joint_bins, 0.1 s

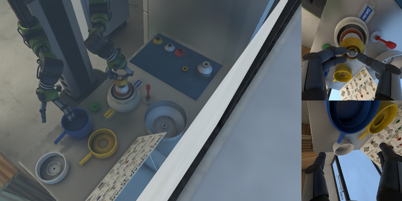R joints 21 -15 127 -37 -100 -46, 396 -436 943, 54 -36 -76, 80 51 32, 126, tips 0 -75 146, 12 74 147, -12 74 147. L joints -47 21 92 -40 -98 -117, 490 -110 963, 1 1 -100, 89 46 2, 21, tips 0 20 129, 12 -19 131, -12 -18 131. Torso joints 677. Base. Camera 1004 -580 1844, -31 44 -85, 81 58 1

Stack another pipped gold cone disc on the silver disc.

128 128 128 128 128 128 255 128 128 128 128 128 128 128 128 128 128 127 124 128 132 131 13 128 128 128 128 128 128 128 128 128 128 128 128 128
